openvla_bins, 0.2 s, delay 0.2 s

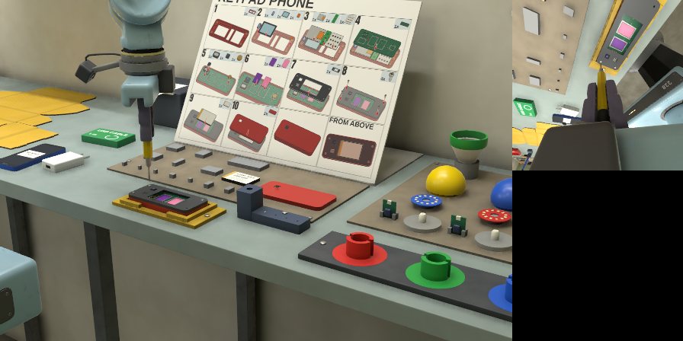R -162 -61 1123, 1 94 33, -1 33 -94, 12. Base. Camera 421, -2 -94 -34

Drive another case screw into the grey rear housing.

126 128 127 126 45 100 0 128 128 128
